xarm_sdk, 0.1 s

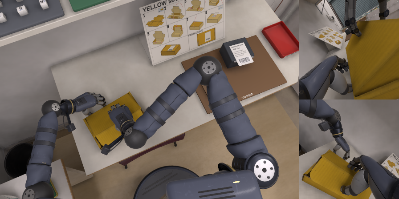R 457 63 1007, 12 1 -99, 99 5 12, 59, tips 15 8 125, 21 82 125, 4 82 126, -12 83 121, -27 85 109. L 582 115 908, -12 -23 -97, -13 97 -21, 45, tips 15 -17 125, 21 -77 125, 4 -77 125, -12 -78 121, -28 -79 109. Base. Camera 173 81 1945, 31 -18 -94, -49 -87 0
right.set_servo_cartesian([456.6, 63.3, 1006.8, 173.0, -0.3, 92.9])
right.set_gripper_position(526)
right.move_thumb(14.8, 8.0, 124.7)
right.move_index(20.6, 82.5, 125.4)
right.move_middle(4.0, 82.4, 125.7)
right.move_ring(-12.5, 83.1, 121.3)
right.move_little(-27.2, 84.7, 109.0)
left.set_servo_cartesian([582.4, 115.0, 908.4, -167.7, -8.2, -174.2])
left.set_gripper_position(402)
left.move_thumb(14.7, -17.0, 124.8)
left.move_index(20.7, -77.3, 125.2)
left.move_middle(4.3, -77.4, 125.5)
left.move_ring(-12.1, -77.6, 121.2)
left.move_little(-27.5, -79.3, 109.4)
base.move(0.0, 0.0, 0.0)

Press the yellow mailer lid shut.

right.set_servo_cartesian([463.3, 63.6, 993.7, 170.8, -0.1, 92.9])
right.set_gripper_position(394)
right.move_thumb(14.8, 14.0, 124.7)
right.move_index(20.6, 82.4, 125.4)
right.move_middle(4.0, 82.6, 125.7)
right.move_ring(-12.4, 83.4, 121.3)
right.move_little(-27.2, 84.8, 108.9)
left.set_servo_cartesian([582.7, 114.8, 908.1, -167.7, -8.2, -174.3])
left.move_thumb(14.6, -16.9, 124.8)
left.move_index(20.9, -77.4, 125.2)
left.move_middle(4.3, -77.5, 125.5)
left.move_little(-27.6, -79.4, 109.4)
base.move(0.1, 0.0, 0.0)
